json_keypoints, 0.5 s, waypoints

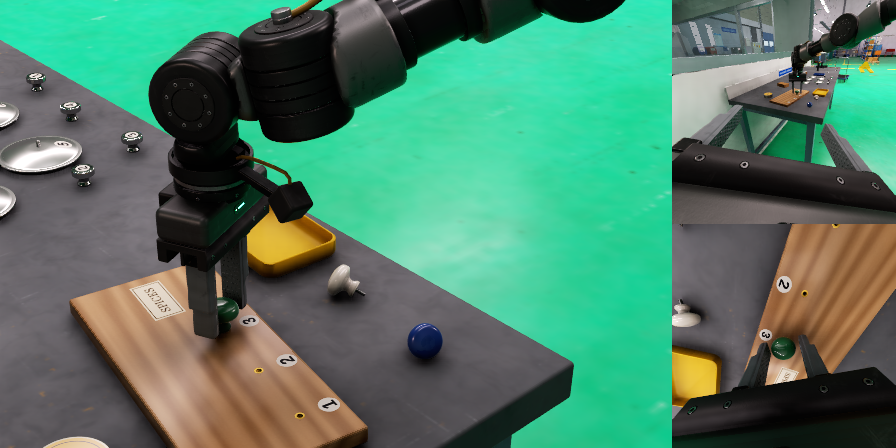R 648 -525 40, 0 0 -100, 91 42 0, 41. L 442 82 206, 44 -89 -7, -87 -41 -26, 110. Camera 1110 163 586, -57 -66 -49, -75 66 0
{"right": {"points": [647.2, -525.0, 159.7, 620.2, -537.5, 39.5, 675.1, -511.9, 39.8]}, "left": {"points": [389.0, 189.5, 214.5, 385.4, 55.5, 189.0, 498.8, 109.0, 223.3]}}

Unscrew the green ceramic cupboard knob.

{"right": {"points": [647.1, -525.7, 158.7, 626.2, -504.2, 38.7, 668.6, -547.5, 38.8]}, "left": {"points": [388.8, 189.2, 214.7, 385.3, 55.2, 189.1, 498.7, 108.7, 223.4]}}
